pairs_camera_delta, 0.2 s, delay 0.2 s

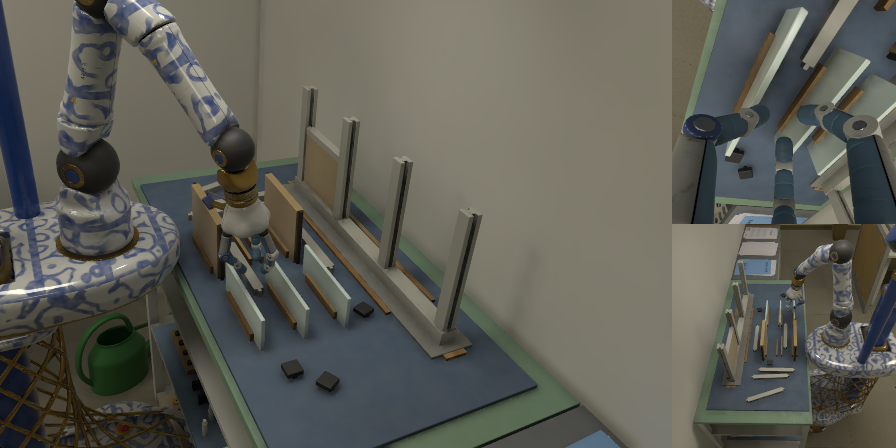R -159 75 1177, 6 80 59, 89 -32 34, 31, tips 0 -24 146, 20 12 146, -20 12 147. Base. Camera 818, 9 -85 -51

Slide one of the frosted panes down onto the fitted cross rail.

position x=-11 y=+23 z=-6 rotation rx=-0.6 ry=+0.0 rz=-0.1 grip=+1 thumb thumb_x=+0 thumb_y=+0 thumb_z=+0 index index_x=+0 index_y=+0 index_z=+0 middle middle_x=+0 middle_y=+0 middle_z=+0
